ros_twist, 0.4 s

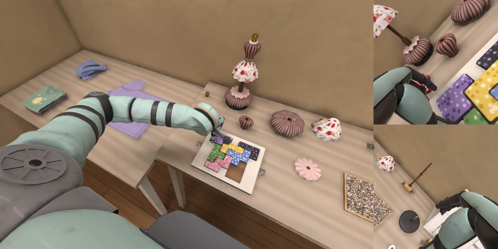R 399 -526 306, 0 0 -100, 100 0 0, 81, tips 13 -10 103, 18 89 104, 3 89 105. L 470 134 37, 0 -3 -100, -100 1 0, 40, tips 13 -3 105, 13 -75 106, 5 -36 59. Base. Head 29 48. Camera 99 37 567, 53 32 -78, 48 -87 -4

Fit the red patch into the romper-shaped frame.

right_twist: {linear: {x: 0.000, y: 0.000, z: 0.000}, angular: {x: 0.00, y: 0.00, z: 0.00}}
right_gripper: {position: 0.081}
right_thumb: {thumb_x: 0.000, thumb_y: 0.000, thumb_z: 0.000}
right_index: {index_x: 0.000, index_y: 0.000, index_z: 0.000}
right_middle: {middle_x: 0.000, middle_y: 0.000, middle_z: 0.000}
left_twist: {linear: {x: 0.157, y: 0.049, z: 0.038}, angular: {x: 0.06, y: 0.00, z: -0.52}}
left_gripper: {position: 0.043}
left_thumb: {thumb_x: 0.000, thumb_y: 0.003, thumb_z: 0.000}
left_index: {index_x: 0.000, index_y: -0.003, index_z: 0.000}
left_middle: {middle_x: 0.000, middle_y: 0.001, middle_z: 0.004}
cmd_vel: {linear: {x: 0.000, y: 0.000}, angular: {z: 0.000}}
head: {pan: 0.00, tilt: 0.00}
